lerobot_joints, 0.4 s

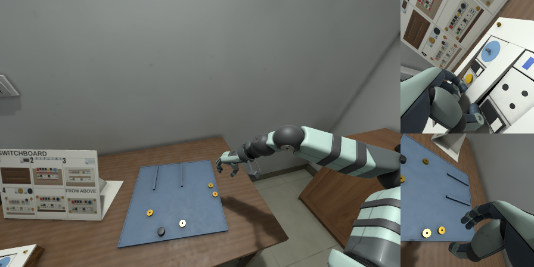R joints 136 65 58 122 52 -13 -73, 446 -214 970, -1 0 -100, 70 71 0, 35, tips 13 15 104, 20 63 105, 5 63 105, -9 34 56. L joints 126 107 65 80 61 -2 -123, 360 633 839, 3 11 -99, -100 6 -2, 14, tips 14 -21 91, 14 -58 92, 5 -38 53, -9 -36 47. Torso joints 664. Base. Camera 137 -21 1414, 78 -21 -59, -26 -97 0
{"right_j1.pos": 135.9, "right_j2.pos": 65.3, "right_j3.pos": 58.1, "right_j4.pos": 121.7, "right_j5.pos": 52.1, "right_j6.pos": -13.4, "right_j7.pos": -72.7, "right_grip.pos": 44, "right_thumb_x.pos": 12.8, "right_thumb_y.pos": 15.4, "right_thumb_z.pos": 104.1, "right_index_x.pos": 19.6, "right_index_y.pos": 63.5, "right_index_z.pos": 105.1, "right_middle_x.pos": 4.9, "right_middle_y.pos": 63.3, "right_middle_z.pos": 105.4, "right_ring_x.pos": -8.5, "right_ring_y.pos": 33.6, "right_ring_z.pos": 55.9, "left_j1.pos": 126.2, "left_j2.pos": 107.3, "left_j3.pos": 64.5, "left_j4.pos": 80.0, "left_j5.pos": 61.2, "left_j6.pos": -2.5, "left_j7.pos": -122.6, "left_grip.pos": 18, "left_thumb_x.pos": 14.1, "left_thumb_y.pos": -21.0, "left_thumb_z.pos": 91.0, "left_index_x.pos": 14.1, "left_index_y.pos": -58.0, "left_index_z.pos": 92.1, "left_middle_x.pos": 5.1, "left_middle_y.pos": -37.9, "left_middle_z.pos": 53.1, "left_ring_x.pos": -8.8, "left_ring_y.pos": -35.7, "left_ring_z.pos": 47.4, "t1.pos": 664.0, "forward.pos": 0.0, "left.pos": 0.0, "turn_left.pos": 0.0}

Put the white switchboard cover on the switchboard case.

{"right_j1.pos": 135.9, "right_j2.pos": 65.3, "right_j3.pos": 58.1, "right_j4.pos": 121.7, "right_j5.pos": 52.1, "right_j6.pos": -13.4, "right_j7.pos": -72.7, "right_grip.pos": 44, "right_thumb_x.pos": 12.9, "right_thumb_y.pos": 15.3, "right_thumb_z.pos": 104.1, "right_index_x.pos": 19.5, "right_index_y.pos": 62.8, "right_index_z.pos": 105.5, "right_middle_x.pos": 4.9, "right_middle_y.pos": 63.2, "right_middle_z.pos": 105.6, "right_ring_x.pos": -8.5, "right_ring_y.pos": 33.6, "right_ring_z.pos": 55.2, "left_j1.pos": 126.2, "left_j2.pos": 107.3, "left_j3.pos": 64.5, "left_j4.pos": 79.9, "left_j5.pos": 61.1, "left_j6.pos": -2.5, "left_j7.pos": -122.6, "left_grip.pos": 25, "left_thumb_x.pos": 13.1, "left_thumb_y.pos": -15.7, "left_thumb_z.pos": 90.7, "left_index_x.pos": 13.3, "left_index_y.pos": -63.4, "left_index_z.pos": 91.6, "left_middle_x.pos": 5.1, "left_middle_y.pos": -36.9, "left_middle_z.pos": 57.1, "left_ring_x.pos": -8.8, "left_ring_y.pos": -34.7, "left_ring_z.pos": 51.4, "t1.pos": 664.0, "forward.pos": -0.1, "left.pos": 0.1, "turn_left.pos": 0.0}
